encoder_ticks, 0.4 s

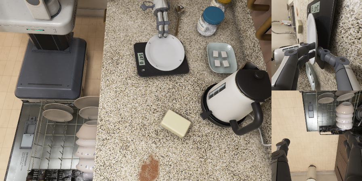R joints -18 111 244 0 -111 -72, 640 21 977, 0 0 -100, 0 100 0, 126, tips 0 -75 146, 12 74 147, -12 74 147. L joints 90 100 113 61 -87 -77, 266 727 963, 88 13 -46, -46 -7 -89, 0, tips 0 6 144, 12 -7 146, -12 -7 146. Torso joints 474. Camera 837 566 1660, -40 7 -91, -1 100 7
1844,3312,244,2048,784,1228,126,0,-75,146,12,74,147,-12,74,147,3069,3187,113,2745,1058,1173,0,0,6,144,12,-7,146,-12,-7,146,474

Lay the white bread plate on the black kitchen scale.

1844,3312,244,2048,784,1228,126,0,-75,146,12,74,147,-12,74,147,3064,3188,113,2721,1057,1177,0,0,-20,128,12,20,130,-12,18,132,474
